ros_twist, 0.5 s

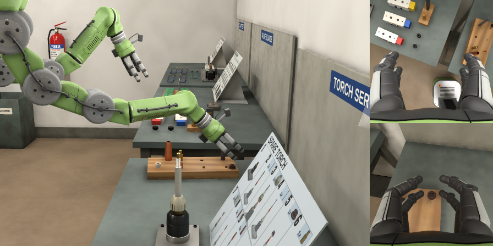R 792 -135 872, 71 -11 -70, -15 -99 1, 32, tips 18 -24 147, 18 24 146, -18 24 147, -18 -25 146. L 535 274 1095, 46 0 -89, 0 -100 0, 126, tips 18 74 147, 18 -74 147, -18 -74 147, -18 74 147. Base. Camera 177 -1447 1363, 30 92 -26, 95 -31 1

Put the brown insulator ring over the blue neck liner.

right_twist: {linear: {x: 0.001, y: 0.001, z: -0.023}, angular: {x: 0.00, y: 0.00, z: 0.00}}
right_gripper: {position: 0.032}
right_thumb: {thumb_x: 0.000, thumb_y: 0.000, thumb_z: 0.000}
right_index: {index_x: 0.000, index_y: 0.000, index_z: 0.000}
right_middle: {middle_x: 0.000, middle_y: 0.000, middle_z: 0.000}
right_ring: {ring_x: 0.000, ring_y: 0.000, ring_z: 0.000}
left_twist: {linear: {x: 0.000, y: 0.000, z: 0.000}, angular: {x: 0.00, y: 0.00, z: 0.00}}
left_gripper: {position: 0.126}
left_thumb: {thumb_x: 0.000, thumb_y: 0.000, thumb_z: 0.000}
left_index: {index_x: 0.000, index_y: 0.000, index_z: 0.000}
left_middle: {middle_x: 0.000, middle_y: 0.000, middle_z: 0.000}
left_ring: {ring_x: 0.000, ring_y: 0.000, ring_z: 0.000}
cmd_vel: {linear: {x: 0.000, y: 0.000}, angular: {z: 0.000}}
